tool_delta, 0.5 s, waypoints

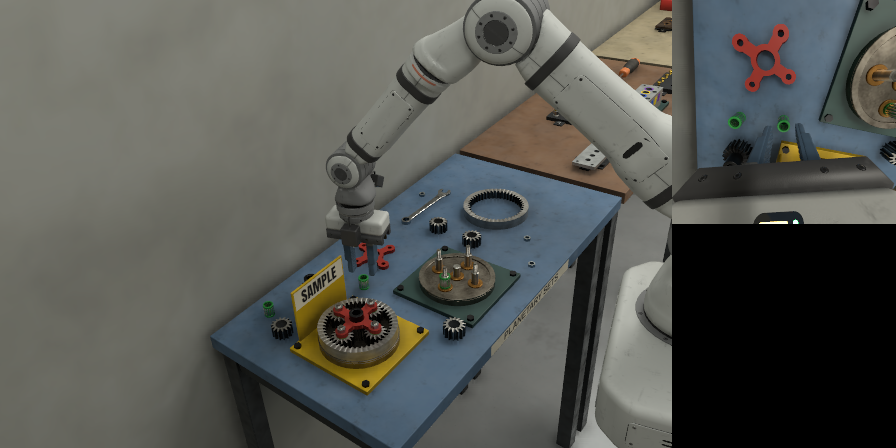R -29 763 1021, 1 100 -1, 92 -1 -40, 32. Base. Camera 814, -6 54 84, 99 11 0

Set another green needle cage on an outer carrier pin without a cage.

R499500527500500500485 B500500500
